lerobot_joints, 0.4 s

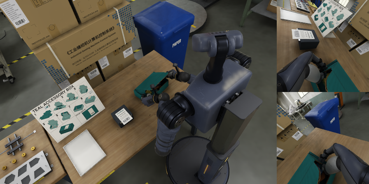R joints -2 16 -28 113 -19 -60 124, 521 -116 896, 63 58 -52, 51 -81 -29, 2, tips 12 36 124, 24 52 125, 10 54 127, -10 43 56, -22 42 51. L joints -1 12 -41 114 -38 -81 146, 482 107 894, 77 -34 -54, -21 -93 29, 2, tips 12 -34 124, 23 -50 125, 5 -52 125, -10 -43 56, -22 -42 51. Torso joints 780. Base. Camera -263 525 2047, 55 -28 -79, -60 -79 -14
{"right_j1.pos": -1.6, "right_j2.pos": 16.0, "right_j3.pos": -28.3, "right_j4.pos": 113.3, "right_j5.pos": -18.7, "right_j6.pos": -59.8, "right_j7.pos": 124.1, "right_grip.pos": 2, "right_thumb_x.pos": 11.7, "right_thumb_y.pos": 36.0, "right_thumb_z.pos": 123.9, "right_index_x.pos": 23.7, "right_index_y.pos": 51.6, "right_index_z.pos": 124.8, "right_middle_x.pos": 9.7, "right_middle_y.pos": 54.1, "right_middle_z.pos": 126.7, "right_ring_x.pos": -10.2, "right_ring_y.pos": 42.8, "right_ring_z.pos": 55.6, "right_little_x.pos": -21.9, "right_little_y.pos": 41.5, "right_little_z.pos": 50.7, "left_j1.pos": -0.7, "left_j2.pos": 12.5, "left_j3.pos": -40.9, "left_j4.pos": 114.0, "left_j5.pos": -38.2, "left_j6.pos": -80.7, "left_j7.pos": 146.3, "left_grip.pos": 2, "left_thumb_x.pos": 11.6, "left_thumb_y.pos": -34.3, "left_thumb_z.pos": 124.0, "left_index_x.pos": 23.5, "left_index_y.pos": -49.8, "left_index_z.pos": 125.2, "left_middle_x.pos": 5.5, "left_middle_y.pos": -52.0, "left_middle_z.pos": 125.4, "left_ring_x.pos": -10.2, "left_ring_y.pos": -42.9, "left_ring_z.pos": 56.1, "left_little_x.pos": -22.1, "left_little_y.pos": -42.3, "left_little_z.pos": 50.8, "t1.pos": 780.0, "forward.pos": 0.0, "left.pos": 0.0, "turn_left.pos": 0.0}

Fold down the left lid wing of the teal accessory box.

{"right_j1.pos": -1.2, "right_j2.pos": 16.5, "right_j3.pos": -28.3, "right_j4.pos": 112.8, "right_j5.pos": -16.2, "right_j6.pos": -59.9, "right_j7.pos": 123.4, "right_grip.pos": 0, "right_thumb_x.pos": 19.1, "right_thumb_y.pos": 56.7, "right_thumb_z.pos": 116.4, "right_index_x.pos": 21.9, "right_index_y.pos": 44.9, "right_index_z.pos": 122.2, "right_middle_x.pos": 4.9, "right_middle_y.pos": 38.9, "right_middle_z.pos": 118.7, "right_ring_x.pos": -10.6, "right_ring_y.pos": 42.3, "right_ring_z.pos": 56.1, "right_little_x.pos": -21.2, "right_little_y.pos": 40.7, "right_little_z.pos": 51.5, "left_j1.pos": -0.6, "left_j2.pos": 12.8, "left_j3.pos": -40.5, "left_j4.pos": 114.0, "left_j5.pos": -36.7, "left_j6.pos": -80.1, "left_j7.pos": 145.8, "left_grip.pos": 0, "left_thumb_x.pos": 18.0, "left_thumb_y.pos": -55.3, "left_thumb_z.pos": 117.0, "left_index_x.pos": 20.6, "left_index_y.pos": -38.7, "left_index_z.pos": 120.5, "left_middle_x.pos": 5.0, "left_middle_y.pos": -41.9, "left_middle_z.pos": 119.8, "left_ring_x.pos": -10.7, "left_ring_y.pos": -42.4, "left_ring_z.pos": 55.9, "left_little_x.pos": -21.6, "left_little_y.pos": -41.9, "left_little_z.pos": 51.1, "t1.pos": 779.8, "forward.pos": 0.0, "left.pos": 0.0, "turn_left.pos": 0.0}
